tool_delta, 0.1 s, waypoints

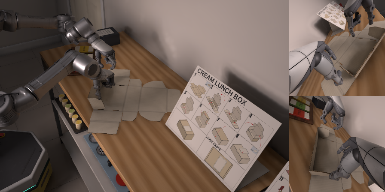R -179 821 1120, 2 100 3, 50 -4 86, 49, tips 11 6 135, 16 97 136, 7 47 80, -11 43 71. L -187 819 1313, 9 99 -5, -87 11 48, 26, tips 15 -21 122, 17 -80 124, 7 -47 80, -10 -44 71. Base. Camera 920, 0 60 80, 100 0 0

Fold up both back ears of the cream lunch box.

R475456518496502473488t502509491i500489491m500500501r500500501 L482499505502503527501t500501500i500500500m500500500r500500500 B500500500
